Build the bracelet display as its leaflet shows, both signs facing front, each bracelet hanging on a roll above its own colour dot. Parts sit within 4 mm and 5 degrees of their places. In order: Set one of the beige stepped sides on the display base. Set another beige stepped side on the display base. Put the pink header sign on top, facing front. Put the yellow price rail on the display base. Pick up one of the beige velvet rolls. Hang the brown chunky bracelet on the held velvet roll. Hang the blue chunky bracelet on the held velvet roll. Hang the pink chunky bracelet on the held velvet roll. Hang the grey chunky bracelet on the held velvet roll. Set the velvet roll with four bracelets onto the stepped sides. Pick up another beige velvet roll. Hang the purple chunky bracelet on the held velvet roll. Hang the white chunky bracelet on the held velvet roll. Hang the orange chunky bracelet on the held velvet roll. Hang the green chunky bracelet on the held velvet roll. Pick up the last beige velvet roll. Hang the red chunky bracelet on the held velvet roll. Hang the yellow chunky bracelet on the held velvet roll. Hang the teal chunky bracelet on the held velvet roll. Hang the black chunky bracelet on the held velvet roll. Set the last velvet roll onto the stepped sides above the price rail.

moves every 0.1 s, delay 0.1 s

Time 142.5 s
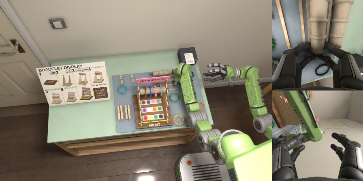C565 R612797415400500500500400502078t519453647i518547647m482547647r482453647e693822344 L577862440497596527489473596030t519522646i518476646m482490643r482510643e594817348

L501494498t500480493i500530488m500517492r500483492
L500488499t500480492
L500480500
L501475500
L504473500499497499500t500478491i500532486m500518490r500481490
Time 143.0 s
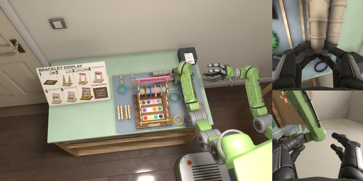C565 R612797415400500500500400502078t519453647i518547647m482547647r482453647e693822344 L577855440497596527489473596030t519522646i518476646m482490643r482510643e594815349

L508473501498492497500t500476489i500535483m500522488r500478488
L513471504497484493500t500473488i500539481m500525486r500474486
R501500498499500500500 L518469506495478489500t500472487i500540479m500526485r500473484
R500504494497500498500 L519468507494475487500
R499508488494500496500 L517468507494474487500
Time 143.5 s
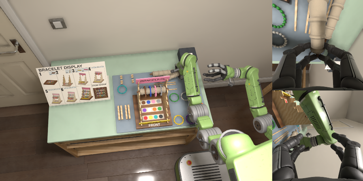C565 R612797415400501500499400503078t519453647i518547647m482547647r482453647e693822344 L583842442503598522462481591029t519522646i518477646m482490643r482509643e594807355

R498516477489500492500 L513469508494473487500
R496524468483500488500 L508470508493473487500e494468519
R494531462479500485500e501508477 L501472508493473487500
R493533461477500483500 L494476508493473487500
R492535461476500482500 L490481506492473487500
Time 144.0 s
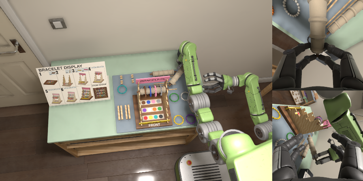C565 R609812398403523497477409535078t519453647i518547647m482547647r482453647e694825332 L587826447519597514419508558029t519522646i518477646m482490643r482509643e590788366

R491535463476500482500 L487483505492473487500
R490536464476499481500 L488486503493473487500
R490535465475499481500 L490487502493473487500
R488536467475500480500 L492488500492473487500
R487536469475500480500 L495488500491474487500r500474485
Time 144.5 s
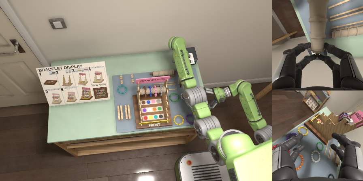C565 R604832379416550480451446569078t519453647i518547647m482547647r482453647e692824327 L581818449536592514407535509029t519522646i518477646m482490643r482509643e582775368

R487536471476499480500 L496489500491474488500
R487534473477499481500 L497490500492475489500
R488529477481500484500 L498492499494481491500
R490523482485500487500 L500495498496488494500
R494515488490500491500 L501496498498494497500
